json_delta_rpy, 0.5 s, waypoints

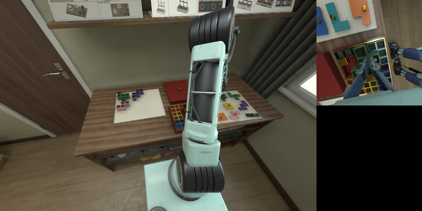R 390 -273 114, 1 0 -100, -100 0 -1, 6. Base. Camera -4 121 733, 63 -11 -77, -18 -98 0

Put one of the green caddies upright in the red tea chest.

{"arm": {"position": {"x": -0.7, "y": 1.8, "z": -22.7}, "rotation": {"roll": 0.0, "pitch": 0.0, "yaw": -0.5}, "grip": 0.00}, "base": {"forward": -0.2, "left": -0.2, "turn_left": 0.0}}
